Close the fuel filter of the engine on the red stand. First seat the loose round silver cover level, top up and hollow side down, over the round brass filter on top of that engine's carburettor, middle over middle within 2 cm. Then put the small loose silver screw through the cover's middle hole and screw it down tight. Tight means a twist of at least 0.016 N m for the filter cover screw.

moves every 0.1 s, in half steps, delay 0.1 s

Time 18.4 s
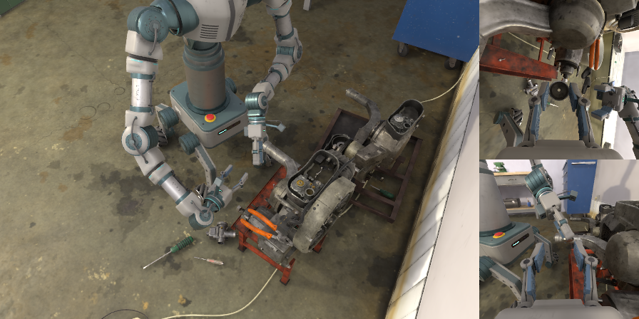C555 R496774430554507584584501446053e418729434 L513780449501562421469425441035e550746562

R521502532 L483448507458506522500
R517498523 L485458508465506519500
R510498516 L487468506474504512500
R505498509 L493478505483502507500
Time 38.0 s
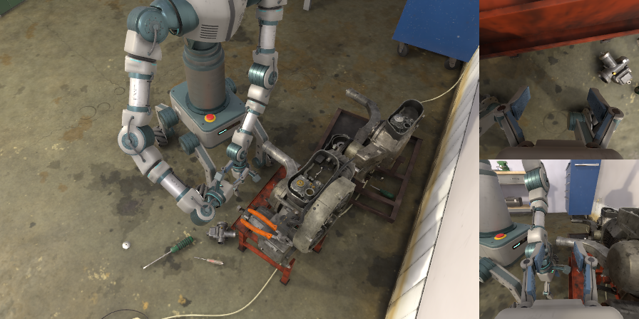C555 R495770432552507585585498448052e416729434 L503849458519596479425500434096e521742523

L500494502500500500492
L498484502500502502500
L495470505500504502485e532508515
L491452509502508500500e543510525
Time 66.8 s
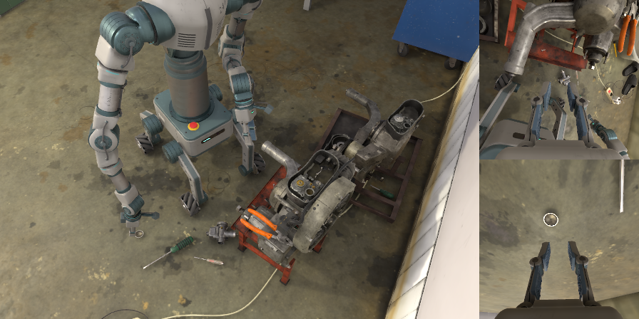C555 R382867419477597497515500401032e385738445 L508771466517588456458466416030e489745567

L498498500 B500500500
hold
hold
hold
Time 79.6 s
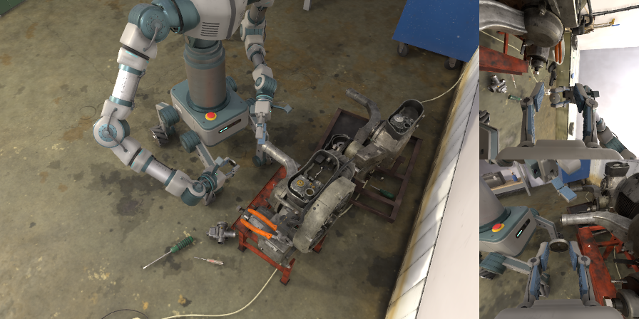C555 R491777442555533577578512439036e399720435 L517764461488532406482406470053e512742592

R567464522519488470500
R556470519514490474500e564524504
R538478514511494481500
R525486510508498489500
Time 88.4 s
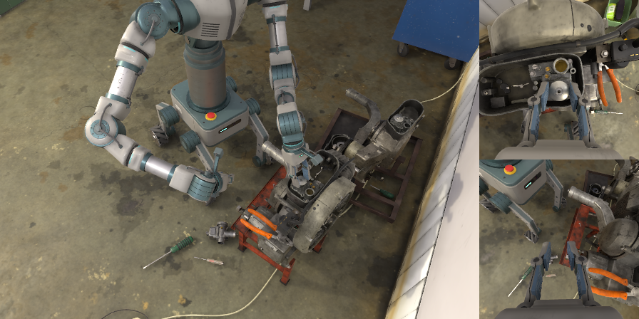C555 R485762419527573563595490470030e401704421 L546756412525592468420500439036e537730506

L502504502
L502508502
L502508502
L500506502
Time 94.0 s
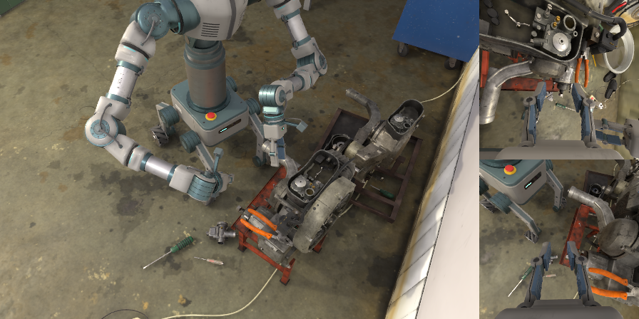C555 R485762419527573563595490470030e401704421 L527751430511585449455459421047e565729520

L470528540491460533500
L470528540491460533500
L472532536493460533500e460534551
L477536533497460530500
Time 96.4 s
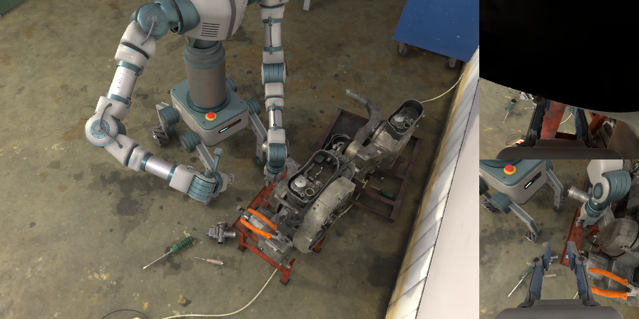C555 R485762419527573563595490470030e401704421 L530823447500600500590500456025e531742524

hold
hold
L502500502500500500493
L502504500500498500488
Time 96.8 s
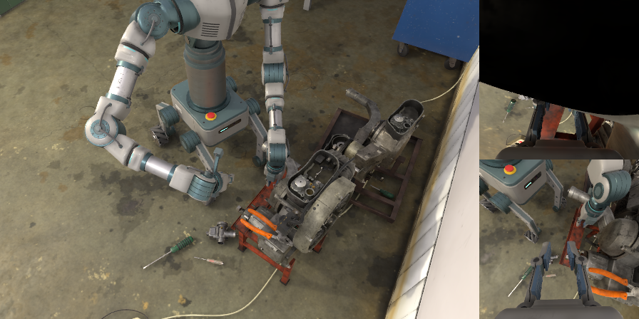C555 R485762419527573563595490470030e401704421 L530823447500600500590500455025e531742524

L502506500
L504510501500498500500
L504512501
L504514501498498502500
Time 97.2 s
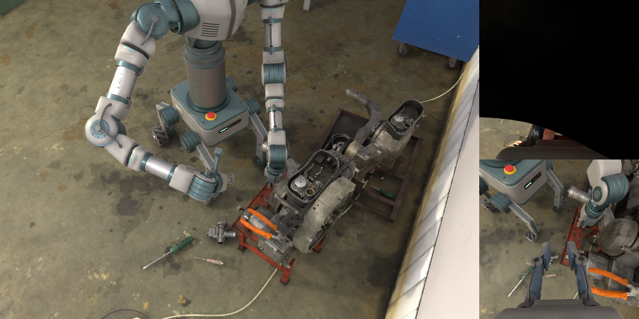C555 R485762419527573563595490470030e401704421 L531825447500600500590500457013e531741522

L504514503
L504512503
L504508503
L504504503
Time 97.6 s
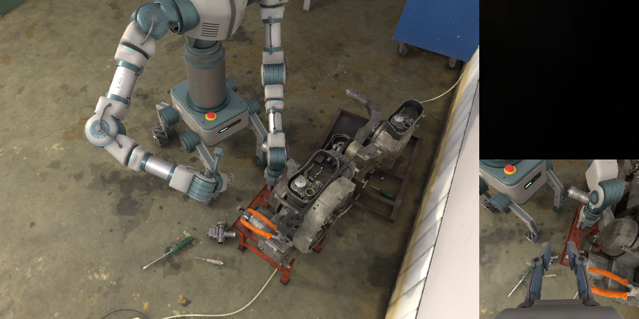C555 R484762419527573563595490470030e401704421 L531829447501600500590499457013e530740521

L504502503
hold
hold
L501500504499500504497
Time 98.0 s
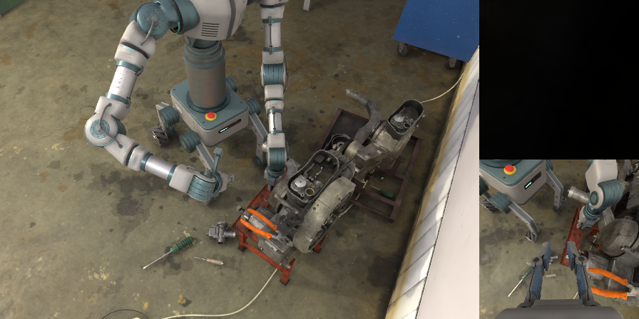C555 R484762419527573563595490470030e401704421 L531829447501600500590499457013e530740520

L499498504
L497498506
L499498504
L499498504500500502490
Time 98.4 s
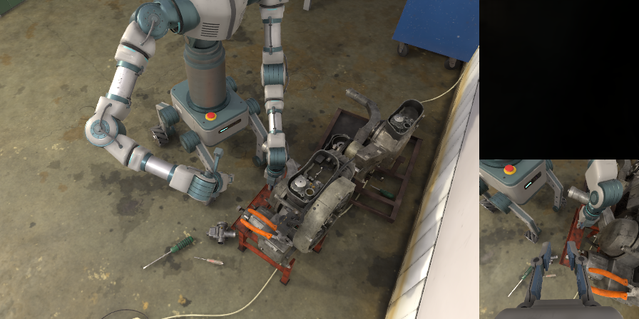C555 R485762419527573563595490470030e401704421 L531829447500600500590500457010e530740521

hold
hold
hold
hold
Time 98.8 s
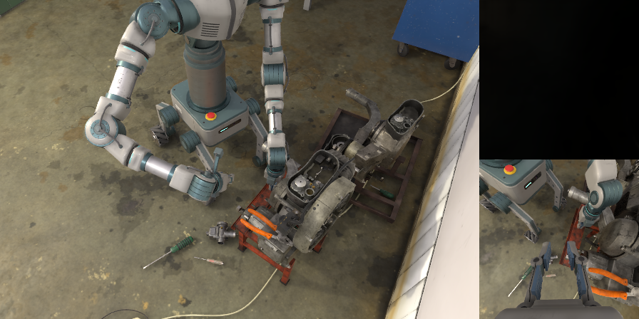C555 R485762419527573563595490470030e401704421 L531829447500600500590500457003e530740521

hold
L498490502
L494484501
R502496502 L490472500500500500500
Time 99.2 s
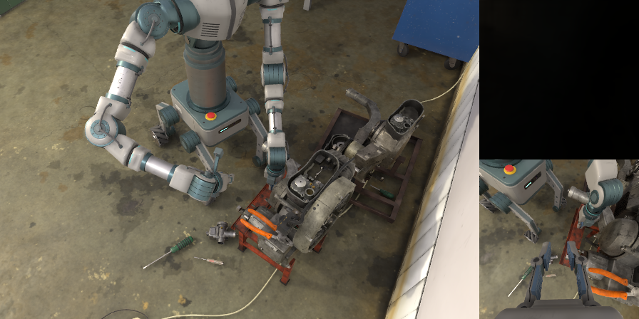C555 R485762419527573563595490470030e401704421 L530828447500600500590500457003e530740521

R504494503498498500500 L484462500500502498500
R509488505496498501500 L478446501501504496500
R515484508491496503497 L475432502501506494500e495508517
R523478512488494502500 L471418504499510492500e496508516
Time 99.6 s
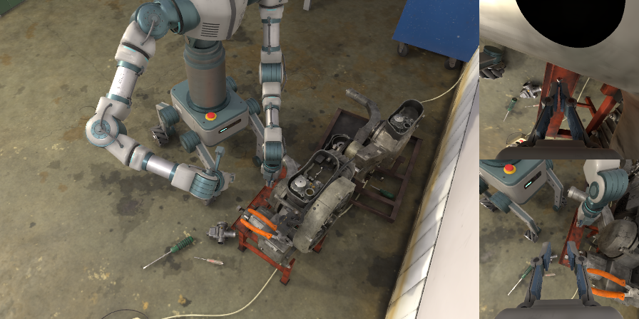C555 R486761419526574562595490472030e402704421 L527819447502600500590498456003e529742525

R528472512486492502500 L471410502500514488500e492504511
R532466515483492504500 L473410502500518484500e491500503
R536464516481492503500 L478414501501522482500e497498495
R538464518481490503500 L486426498499526478500e503496490
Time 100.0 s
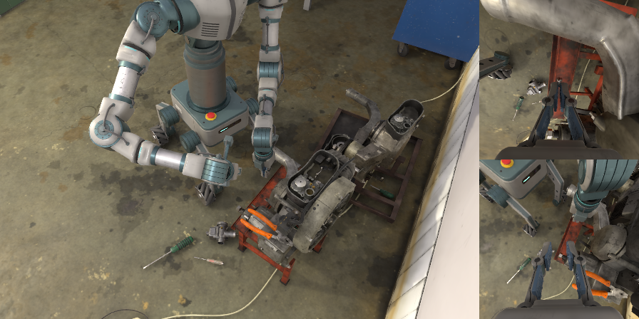C555 R492756422521582554597489478027e405702419 L521800448512599498583489446003e527744529

R538464518481490505497 L493438495500530472500e508496485
R538464516479490505500 L501452494499534467500e514494486
R538464516479490503496 L505462495499538465500e520494489
R540464518481490503500 L507464493497540465500e524494489
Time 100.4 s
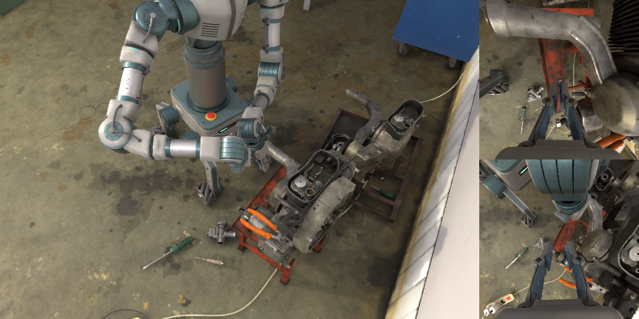C555 R500749425515589542599490488022e413701415 L520789447532595492564472429003e529744528

R539470520481490505500 L507466493497540465500e526494490
R542474519479488505500 L509468491497540465500e528494490
R544474519477488505496 L509468491499540465500e530492490
R546478519477488505500 L507466493499538465500e532492491
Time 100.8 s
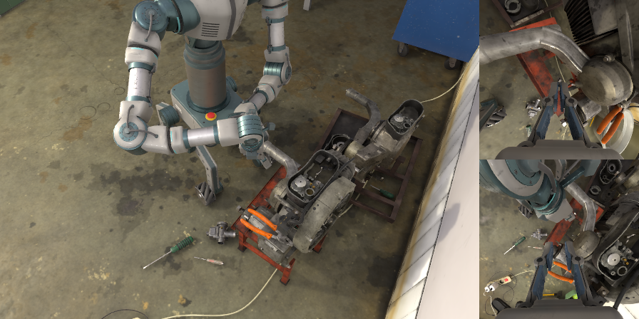C555 R509743429508595529600492497019e424699413 L521782445551583477531458415003e535743527

R545478521475488504500 L507466493498538463500
R545480521475488504500 L505466493498540463500
R544480519477488505500 L505466491497540465500
R538482518481490503500 L505466491497540465500
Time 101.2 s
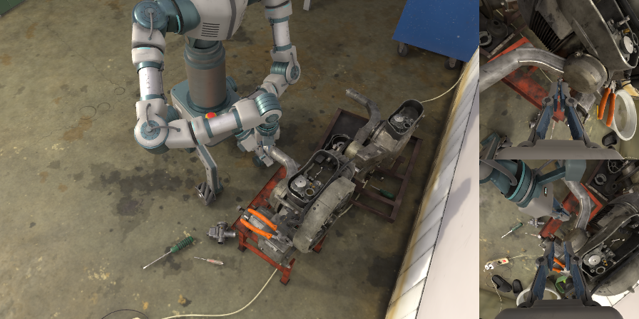C555 R519739432503599512600496507017e439696412 L522775444562567459492453412003e542741526

R532486515483492504497 L505466491497538465500e546482491
R524488512488494502500 L505466493497538465500
R515490508492496501500 L505466493499540465500
R507494505 L505466493499540465500
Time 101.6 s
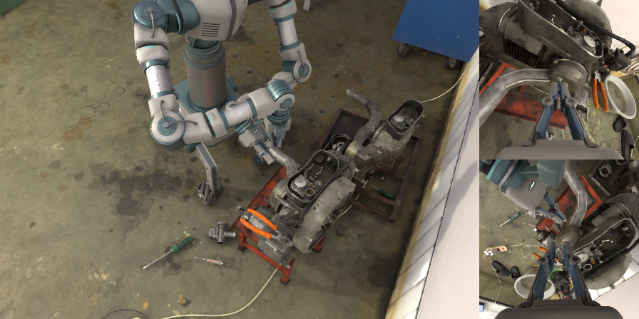C555 R525737435500600501599500513014e450694413 L524768442562549439455458421003e552738525

R504496503498500500500 L505466491497540465500e552472492
L503466490497540465500e554468490
L503466492497540465500e554466494
L503468494497538465500e553464496
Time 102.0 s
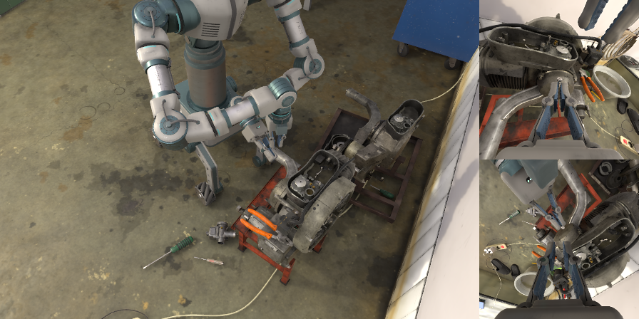C555 R526737435500600500599500513014e451693413 L524762440552532421424474440003e563732524

L503468492497538465500e552462494
L503472494498532471500e545464495
L503476496497526477500
L501482496498520484500
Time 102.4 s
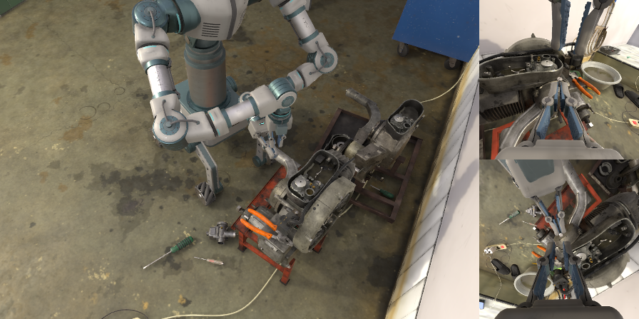C555 R526737435500600500599500513014e451694413 L525756438536520409408493462003e574724523

L500488498500514488500
hold
hold
hold
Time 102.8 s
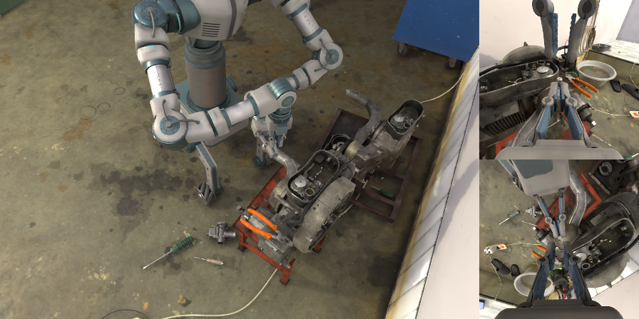C555 R526737435500600500599500513014e451693413 L525754438529517406405500470003e578721523

R500500502500488500500 L500496500
R500504502500472500500
R500510500500452500500
R500514500498436500500
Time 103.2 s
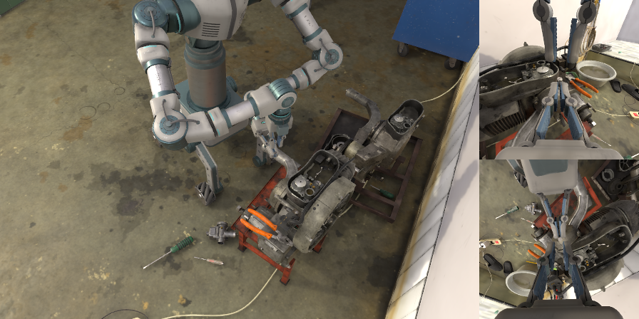C555 R526738435500600500596500528014e451693413 L525754438530517406405500470003e578721523

R500516500498424502500
R500516500500420502500
R500516500500422500500
R500516502500428500500
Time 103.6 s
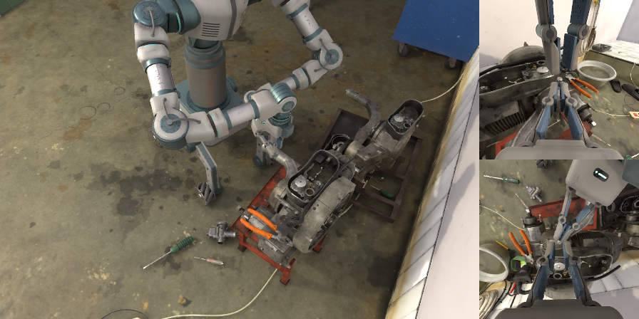C555 R526742435499600500566500575014e451692412 L525754438530517406405500470003e578721523

R500510502500446500500
R500506502500464500500
R500500500498482500500
hold
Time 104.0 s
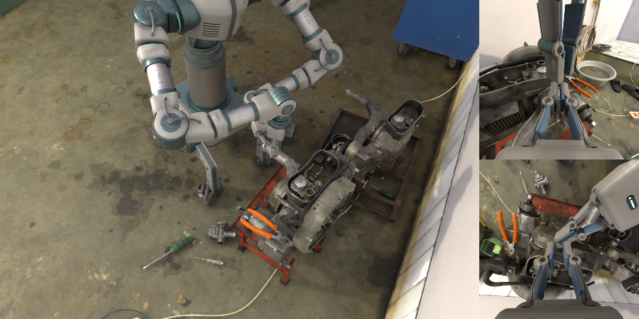C555 R526745435500600500536500593014e451691412 L525754438530517406405500470003e578721523

hold
hold
R500500502
R500504502
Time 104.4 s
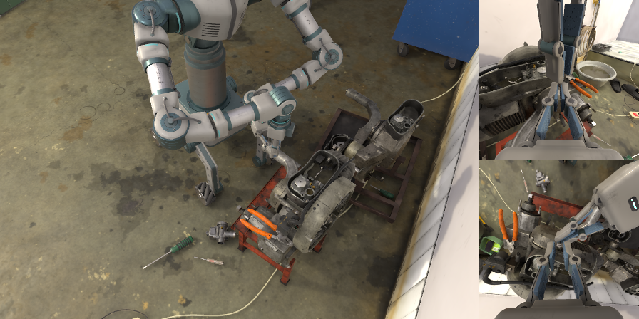C555 R526745435500600499535501594014e451690412 L525754438530517406405500470003e578721523

R500508500
R500510500
R500508502
R498504502
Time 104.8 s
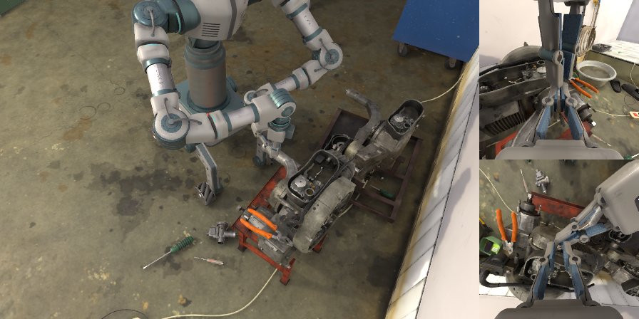C555 R527747435500600500535501594014e451691412 L525754438530517406405500470003e578721523

hold
hold
hold
R500496502500500500493
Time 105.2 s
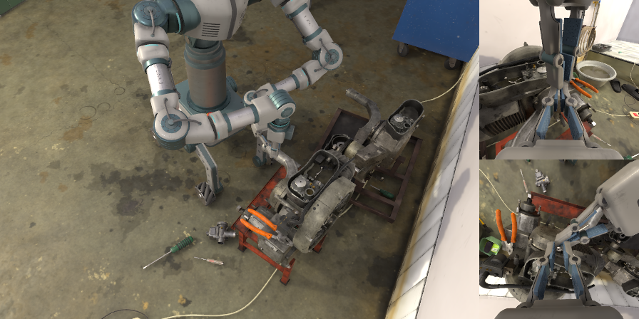C555 R526748435500600500535501594014e451692412 L525754438530517406405500470003e578721523

hold
hold
R500498502500500500497
hold
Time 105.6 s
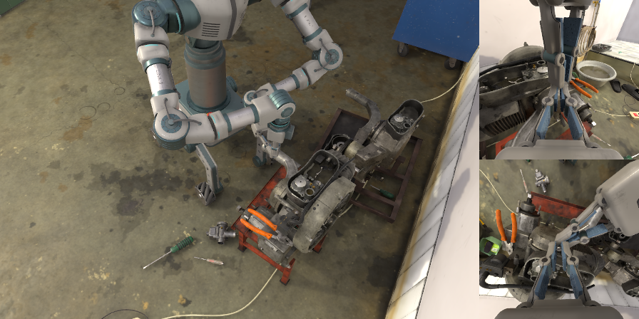C555 R526748435500600500535501594008e451692412 L525754438530517406405500470003e578721523

hold
L500496502498500500510
hold
hold
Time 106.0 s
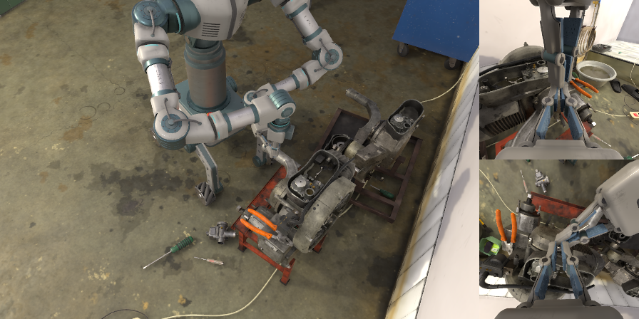C555 R526748435500600500535500594008e451692412 L525754438530517406405499470006e578721523

hold
R500496500
hold
hold
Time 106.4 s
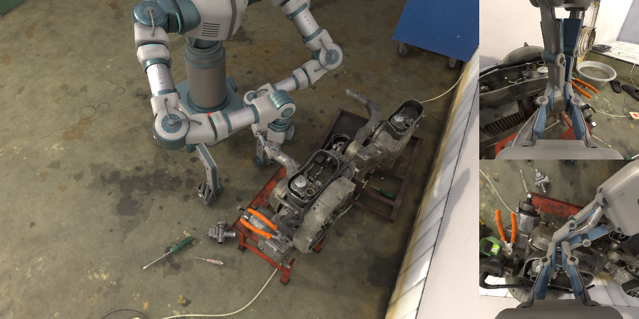C555 R527748435500600500535500594008e451692412 L525754438530516406405499470016e578721523

hold
L497496508
L493494517500500500509
R505496495 L489494531
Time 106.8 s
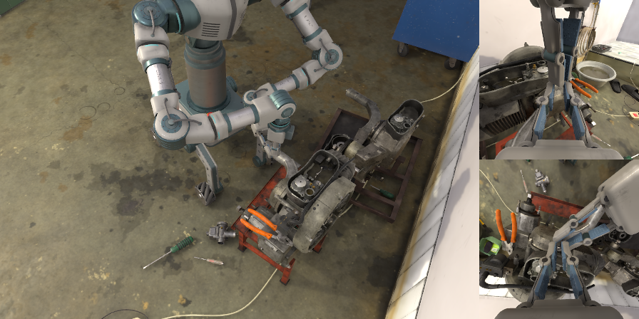C555 R527748435500600500535500594008e451692412 L525754439530517406405499470016e578721523

R512496486 L485494542500500500514e502504512
R526498474 L482496552e502506514
R536498461 L481498556e499510520
R544498450500502500500 L485500548e499512520
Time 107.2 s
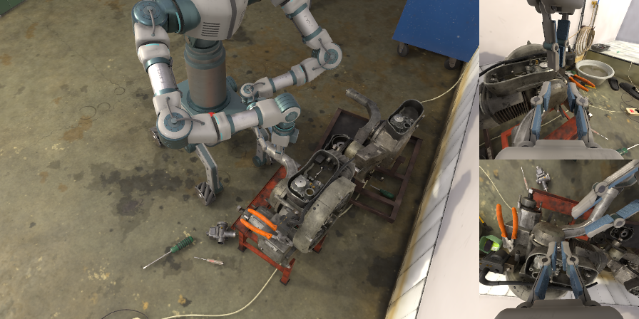C555 R531748430499600500535500594008e453691413 L522753448530517406405499470030e578722526

R549496445500506498500 L488500537e498510514
R549502447498514498500 L490500523
R544506452498524500500 L496498512
R534508463498530500500
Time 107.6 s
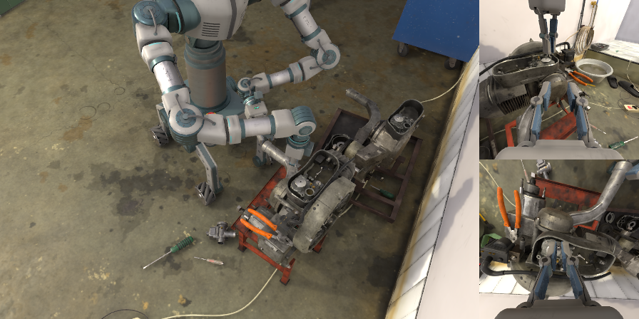C555 R541749419500600501542500591008e461690415 L520754455530517406405499470030e578725529

R524508473498532498500
R515506482498526498500 L498498502
R510502489498518498500
R505500495500510500500
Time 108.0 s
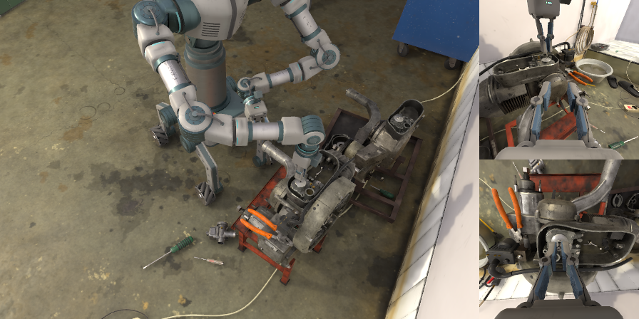C555 R546751413500600500560500580008e467690417 L520754456530517406405499470030e578725530

R500498500500504500500
hold
hold
hold
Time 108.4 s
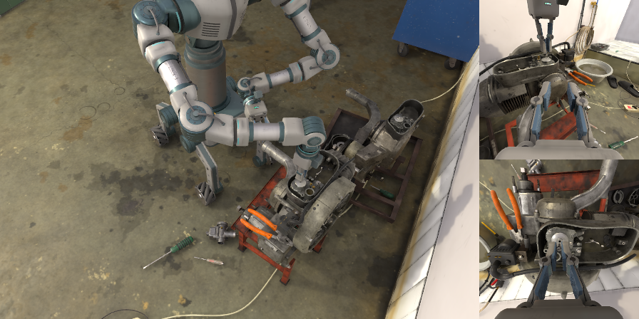C555 R547751412500600500562500578008e467690418 L520754456530517406405499470030e578725530

hold
R500500500
R500504500
R502508502
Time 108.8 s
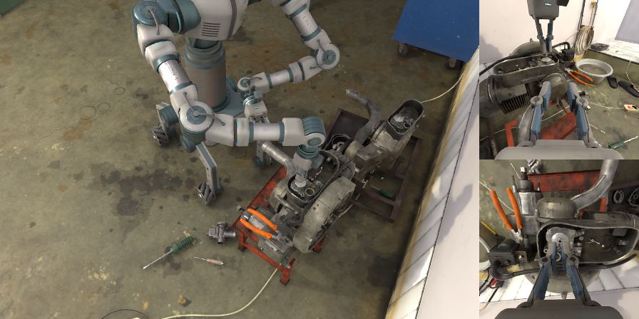C555 R547752412500600500562500578008e467690418 L520754456530517406405499470030e578725530

R502510502
R500510502
R498508500
R500504500
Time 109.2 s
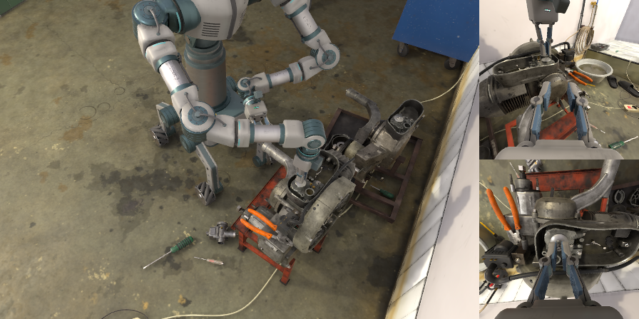C555 R547755412500600500562500578008e468691419 L520754456530517406405499470030e578725530

R500502502
hold
hold
hold
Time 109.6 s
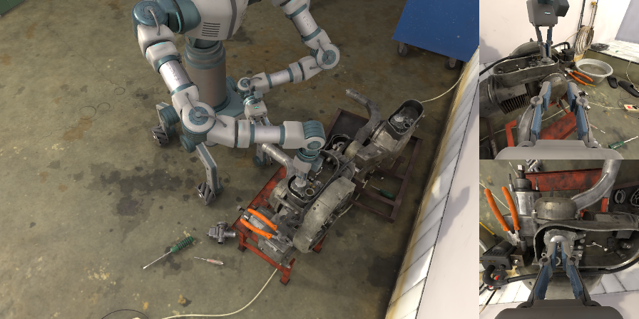C555 R547756412500600500562500578008e468692419 L520754456530517406405499470030e578725530

hold
R498496500
hold
hold
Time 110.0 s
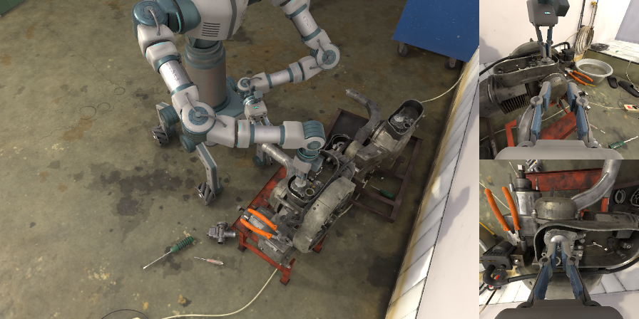C555 R547756412500600500562500578008e468692419 L520754456530517406405499470030e578725530

R498496502
hold
hold
hold
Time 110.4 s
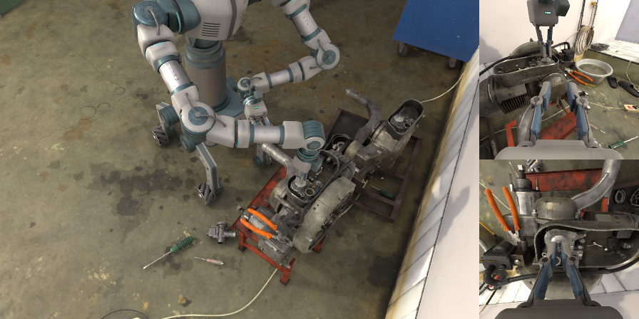C555 R547755412500600500562500578008e468692419 L520754456530517406405499470030e578725530

R500500502
R500502502
R500504502
R500504502
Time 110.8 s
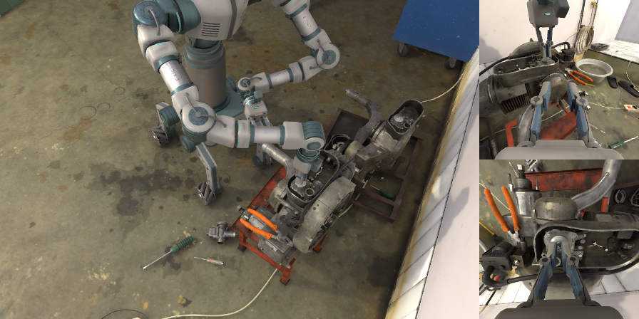C555 R547756412500600500562500578008e468692419 L520754456530517406405499470030e578725530

R498502502
hold
hold
R498500500
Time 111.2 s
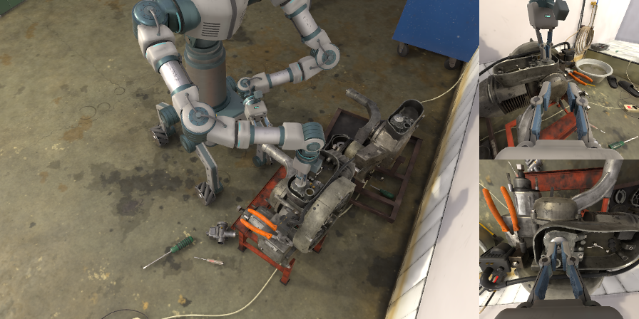C555 R547757412500600500562500578008e468692419 L520754456530517406405499470030e578725530

R498502500500508500500
R498500500500544500500
R498500500500584500500
R498500500500604500500
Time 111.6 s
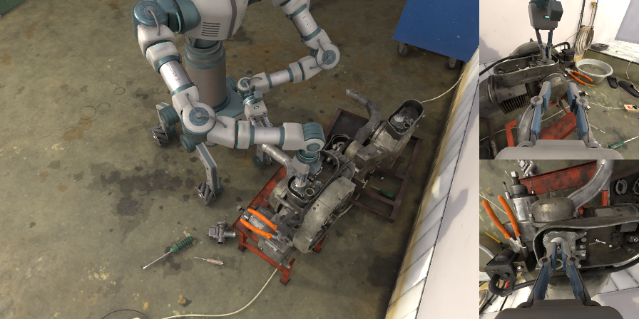C555 R547757412500600501578500563008e468693419 L520754456530517406405499470030e578725530

R498500500498608500500
R498500500498608500500
R496500499500608498500e502524510
R496500499500610498500
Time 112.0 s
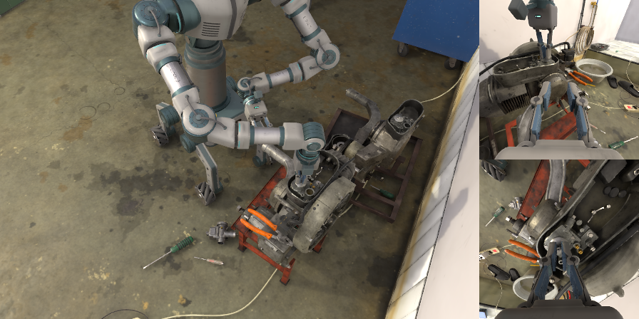C555 R547758412500600500599500489008e469695420 L520754456530517406405499470030e578725530

R496500499500610500500
R496500501500608500500
R494500501500608500500
R494500501500608500500
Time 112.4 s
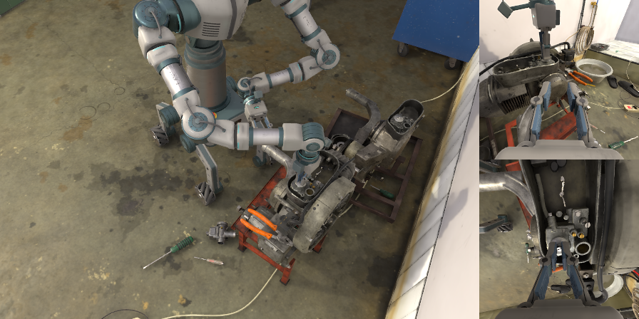C555 R548757412501600500561500420008e468699422 L520754456530517406405499470030e578725530

R494500501500608500500
R493500503500608500500e505524517
R493500503502608502500
R493500503502610502500
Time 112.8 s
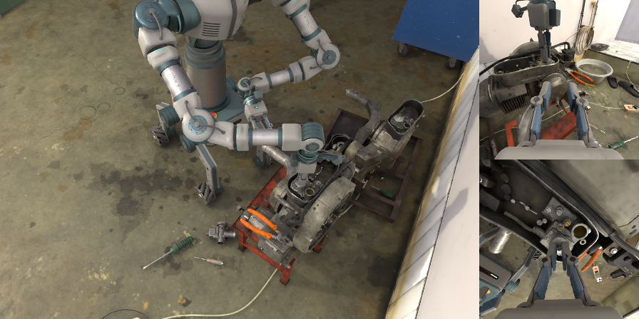C555 R548757412501600500485500401008e468703424 L520754456530517406405499470030e578725530

R493500505500610500500
R493500505500608500500
R493502505502608500500
R495502505502608502500
